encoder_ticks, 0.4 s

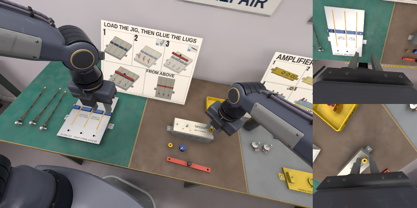R joints 35 44 45 95 -56 66 -118, 495 -260 72, 0 0 -100, -49 -87 0, 25. L joints -43 16 -22 118 -16 55 43, 351 122 163, 0 0 -100, 22 -98 0, 37. Torso joints 537. Base. Camera 178 -111 575, 54 16 -83, 40 -91 8
2441,2543,2555,3124,1413,2802,702,25,1561,2229,1794,3394,1870,2675,2543,37,537,0,0,2048

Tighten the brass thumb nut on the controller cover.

2466,2564,2599,3122,1383,2826,465,25,1561,2229,1794,3394,1870,2675,2543,37,537,0,0,2048
